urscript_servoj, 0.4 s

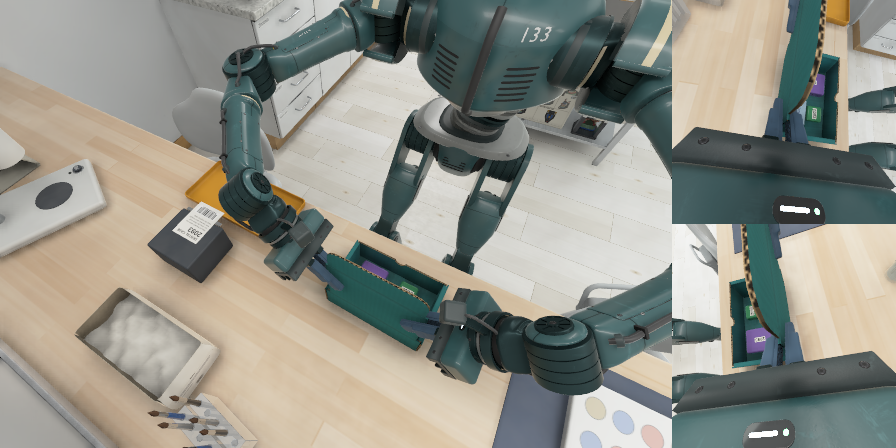R joints 80 36 -82 78 119 -63 -57, 547 -65 132, 0 71 -71, 100 -1 -1, 6. L joints 80 35 -81 74 120 -66 -62, 551 71 131, -4 -70 -71, -100 5 0, 6. Torso joints 396. Base. Camera 730 66 646, -45 -31 -83, -50 86 -5
servoj([1.4001, 0.6269, -1.4292, 1.3578, 2.0701, -1.0975, -0.9966]) # right
rq_move(242) # right
servoj([1.3943, 0.6084, -1.4147, 1.2983, 2.0909, -1.1550, -1.0816]) # left
rq_move(241) # left
set_torso([0.396])
set_base([0.000, 0.000, 0.0000])

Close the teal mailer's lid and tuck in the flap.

servoj([1.4088, 0.7799, -1.5114, 1.6831, 1.8393, -0.7750, -0.9203]) # right
rq_move(255) # right
servoj([1.3637, 0.7601, -1.4388, 1.6213, 1.8794, -0.8681, -1.0407]) # left
rq_move(255) # left
set_torso([0.395])
